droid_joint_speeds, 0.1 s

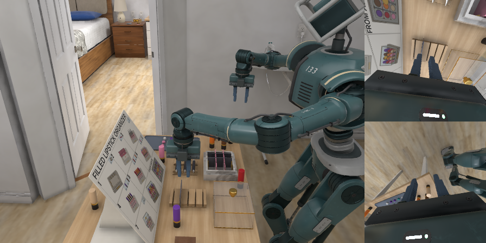R joints 41 70 -35 135 -96 106 -21, 317 -286 173, 0 0 -100, -97 23 0, 42. L joints 86 39 -96 78 -91 81 -52, 545 238 104, -1 0 -100, -100 1 1, 19. Torso joints 424. Base. Camera 462 1108 736, 9 -89 -44, -100 -9 -1

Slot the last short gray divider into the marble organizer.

[1.00, -0.71, -1.15, -0.31, -0.08, -0.01, 2.09, 0.62, -0.10, -0.03, -0.02, -0.20, -0.02, -0.10, -0.16, 0.83, -0.004, 0.000, 0.000, 0.00]
